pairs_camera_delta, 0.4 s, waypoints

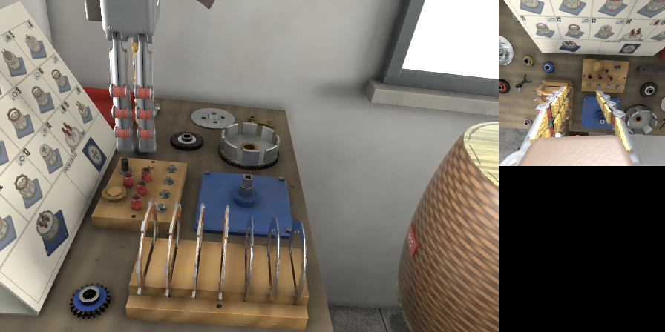R -142 -56 501, -10 83 55, -12 -55 82, 63. Base. Camera 1256, 12 -83 -55

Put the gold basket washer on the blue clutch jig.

position x=-72 y=+57 z=+97 rotation rx=+1.0 ry=-5.7 rz=-3.1 grip=-8 | base forward=+0 left=+0 turn_left=+0.0
